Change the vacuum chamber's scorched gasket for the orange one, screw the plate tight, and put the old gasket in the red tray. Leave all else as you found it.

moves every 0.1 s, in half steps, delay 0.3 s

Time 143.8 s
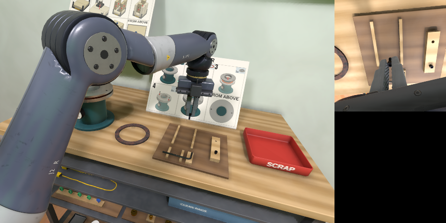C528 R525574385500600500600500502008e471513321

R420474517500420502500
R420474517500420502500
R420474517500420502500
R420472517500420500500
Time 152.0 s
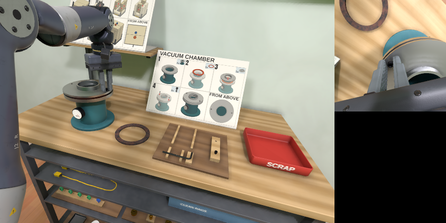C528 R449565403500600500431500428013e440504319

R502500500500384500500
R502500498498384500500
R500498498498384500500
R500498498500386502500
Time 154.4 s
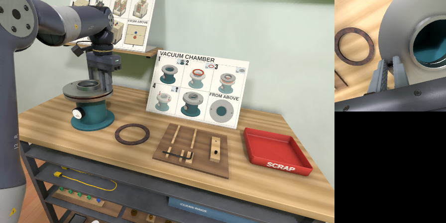C528 R449565403500600500408500540013e440504319

R500498500500526500500
R500498500500562500500
R500500500500598500500
R500500500500614500500
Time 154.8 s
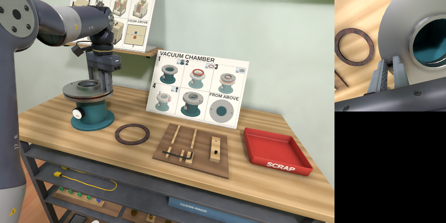C528 R449565403500600500411500545010e440504319

R500498500500616498500
R500498500500616498500
R500498500502616498500
R500498500502616500500
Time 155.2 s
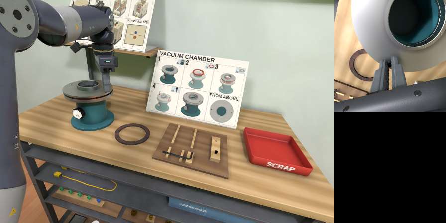C528 R449565403499600500463500593008e440504319

R498498500502616500500
R498498500502616500500
R500498500502618500500
R500498500502616500500
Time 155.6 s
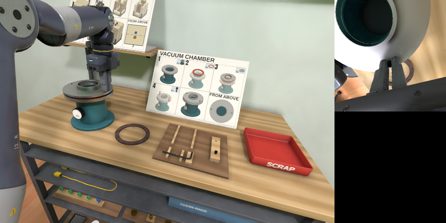C528 R449565403500600500549500587008e440504319

R500498500502614500500
R500498500502616500500
R500498500500616500500
R500498500500616500500
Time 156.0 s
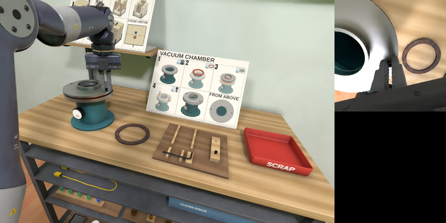C528 R449565403500600500599500517008e440504319

R500498500502616498500
R500498500502618498500
R500498500500616500500
R500498500500616500500
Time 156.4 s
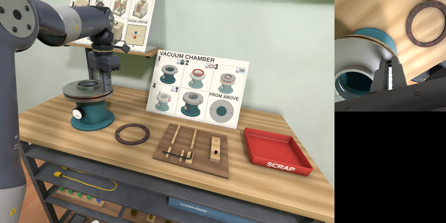C528 R449565403499600500576500435008e440504319

R500498500502618498500
R500498500502616498500
R502498500500616500500
R502498500500618500500
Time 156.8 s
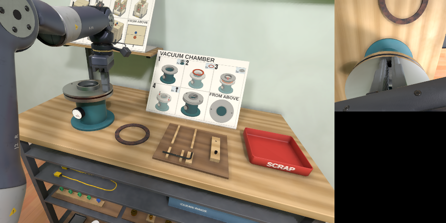C528 R449565403500600500497500400008e440504319

R502498500500610498500
R500498500500568498500
R500498498500524500500
hold
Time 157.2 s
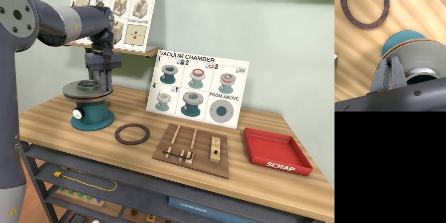C528 R449565403499600500421500439008e440504319

hold
hold
hold
hold
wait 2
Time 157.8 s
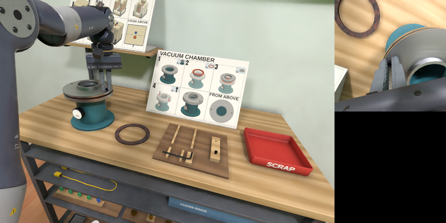C528 R449565403500600500410500456008e440504319

R500498498500490500514
R500498498500474500505
R500498498500436500500
R500498498500402500500
R500498498500388500500
R502500498500384502500
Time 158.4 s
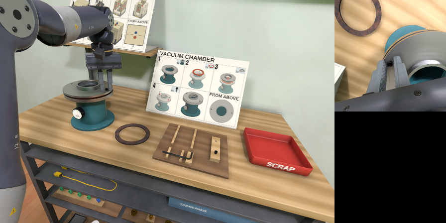C528 R449565403500600500415500448013e440504319

R502500498500384502500
R502498498500386500500
R500498498500384500500
R500498500498384500500
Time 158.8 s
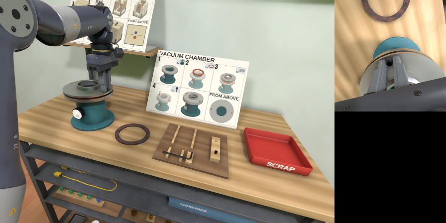C528 R449565403500600500479500402013e439504319

R500500500498384500500
R500500498500384500500
R502498498500384502500
R502498498500384502500
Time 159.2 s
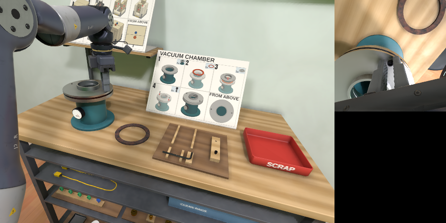C528 R449565403500600500563500422013e439504319

R502500500500384500500
R500498498500384500500
R500498498500384500500
R500500498500384500500
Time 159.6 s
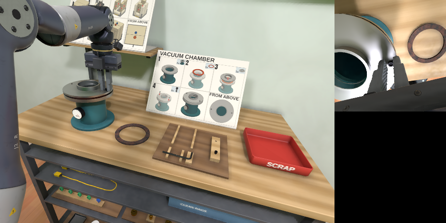C528 R449565403499600500600501499013e440504318

R502500500500384500500
R502498500498386500500
R500498498498386500500
R500500498500384500500
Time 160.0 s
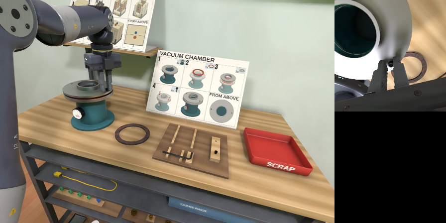C528 R449565403500600501563500577013e439503318

R502500498500384502500
R502498498500384502500
R500498500500384500500
R500498498500392500500
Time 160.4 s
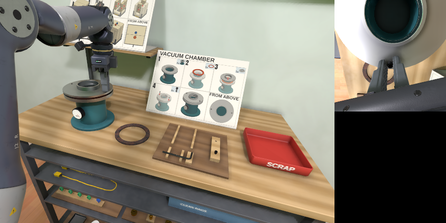C528 R449565403500600500481500598013e439504319

R500500498500434500500
R502500498500478500500
hold
hold
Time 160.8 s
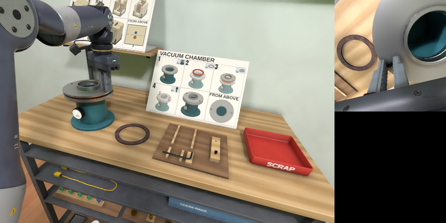C528 R449565403500600500413500549013e439504319

hold
hold
hold
R502498500
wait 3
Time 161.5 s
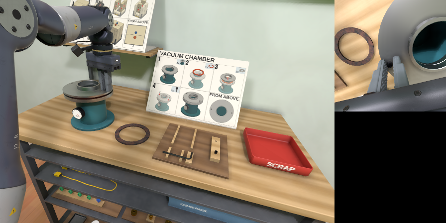C528 R449565403500600500408500540013e439504319

R500500498500508500487
R500500498500526500500
R500500500502562500500
R500500500502598500500
R500500500502612500500
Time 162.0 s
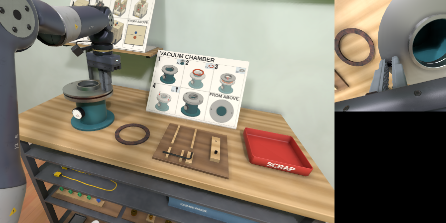C528 R449565403500600500411500545009e440504319

R500500500500614500500
R500500500500616500500
R500500500502616500500
R500500500502616500500
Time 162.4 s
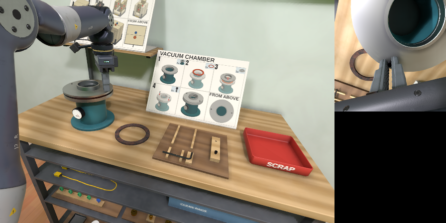C528 R449565403500600500464500593008e440504319

R500500500500616500500
R500500500500616500500
R500500500502616500500
R500500500502616500500
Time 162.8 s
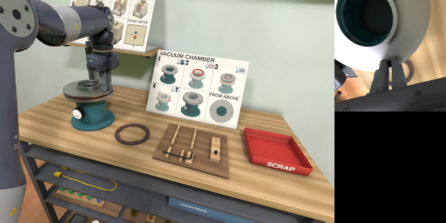C528 R449565403500600500549500587008e440504319

R500500500500616500500
R500500500500616500500
R500500500500616498500
R500500500500616498500
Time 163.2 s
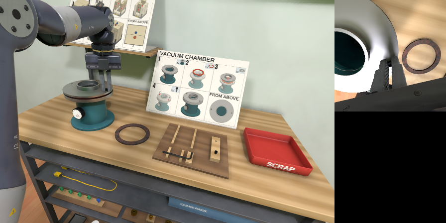C528 R449565403500600500599500517008e440504319

R500500500502616500500
R500500500502616500500
R500500500502616500500
R500500500502618498500
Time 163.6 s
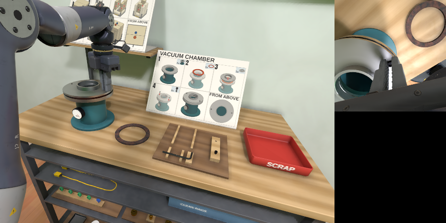C528 R449565403500600500575500434008e440504319

R500500500500616498500
R500500500500616500500
R500500500502616500500
R500500500502616500500
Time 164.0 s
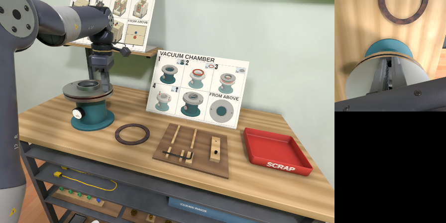C528 R449565403500600500496500400008e440504319

R500500500502608500500
R500500498500566500500
R500500498500524500500
hold
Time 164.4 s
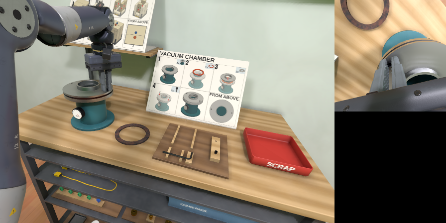C528 R449565403500600500421500439008e440504319

hold
R500500498500490500514
R500500498500474500505
R500500500500436500500
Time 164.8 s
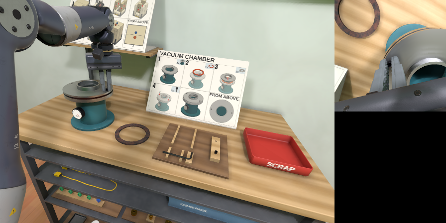C528 R449565403500600500410500456008e440504319

R502500500500402500500
R502500500500388500500
R500500498500386500500
R500500498498384500500
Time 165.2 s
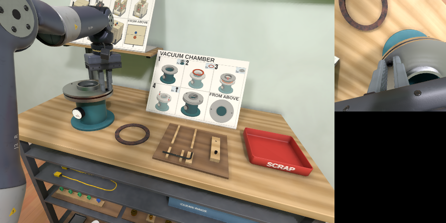C528 R449565403500600500431500427013e440504319

R500500498498382500500
R502500500500382502500
R502500498500384502500
R500500498498384500500
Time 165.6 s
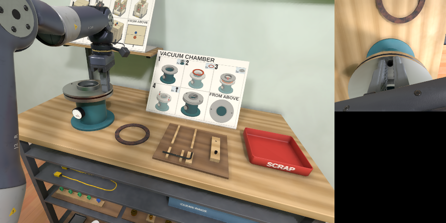C528 R449565403500600500511500401013e439504319

R500500498498384500500
R500500498500384500500
R500500498500384500500
R500500498500384500500
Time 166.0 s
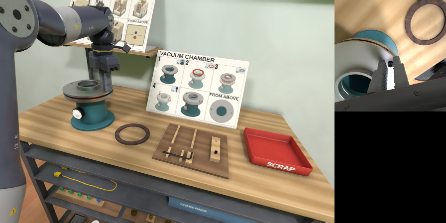C528 R449565403500600500584500446013e440504319

R500500498498384500500
R502500498498384500500
R502500498500382500500
R502500498500384502500
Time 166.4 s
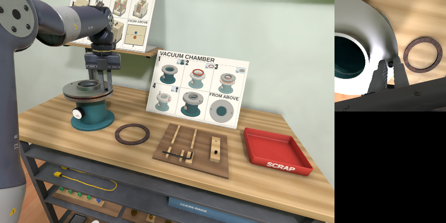C528 R449565403500600501595500531013e440504319

R500500498498384500500
R500500500500384500500
R498500500500386502500
R500500498500384500500
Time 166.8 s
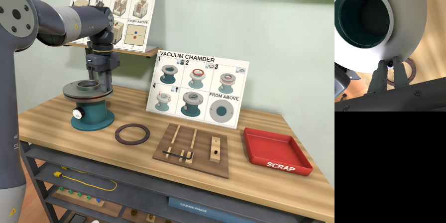C528 R449565403500600500535500594013e440504319

R500500498500384500500
R500500498500384500500
R502500498500392500500
R500500498498434500500
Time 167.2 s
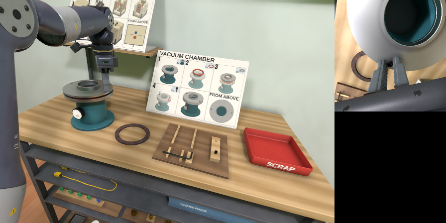C528 R449565403500600500449500586013e440504319

R500500498498476500500
hold
hold
R502500498500510500487
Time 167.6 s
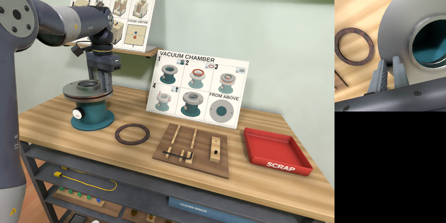C528 R449565403500600500408500540013e439504319

R502500498500526500500
R502500498502564500500
R500500498502598500500
R500500498500612500500
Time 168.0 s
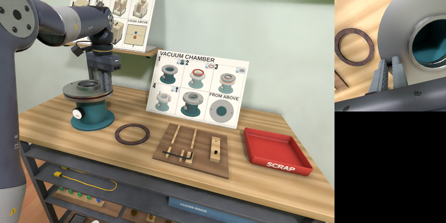C528 R449565403500600500411500545009e439504319

R500500498500614500500
R500500498500616500500
R500500498500618500500
R500500498500618500500
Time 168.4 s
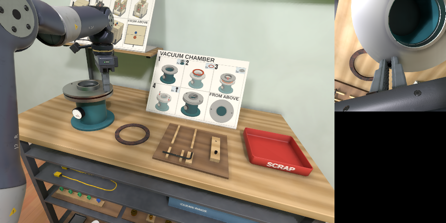C528 R449565403500600500463500593008e440504319

R500500498500616500500
R500500498500614500500
R500500498500616498500
R500500498500616498500
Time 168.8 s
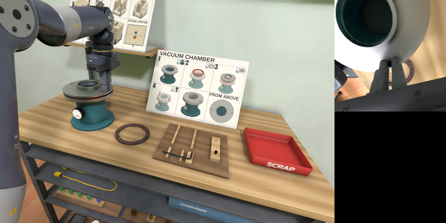C528 R449565403500600500549500587008e440504319

R500500498500616500500
R500500498502618500500
R500500498502616500500
R500500498500616500500
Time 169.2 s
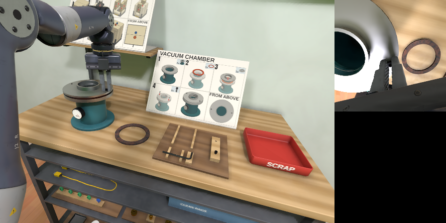C528 R449565403500600500599500517008e440504319

R500500498500616500500
R500500498500616500500
R500500498500616500500
R500500498500616500500
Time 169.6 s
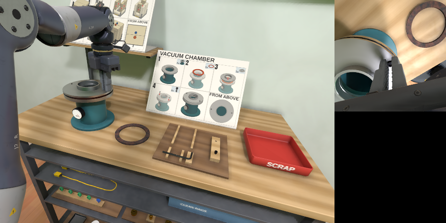C528 R449565403500600500575500434008e440504319

R500500498500616498500
R500500498500616498500
R500500498500616500500
R500500498500618500500
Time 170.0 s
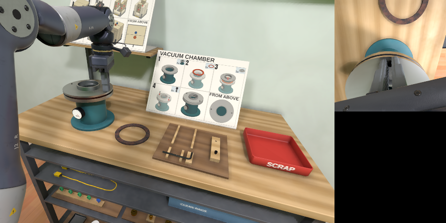C528 R449565403500600500497500400008e440504319

R500500498500608500500
R500500498500566500500
R500500498500524500500
hold
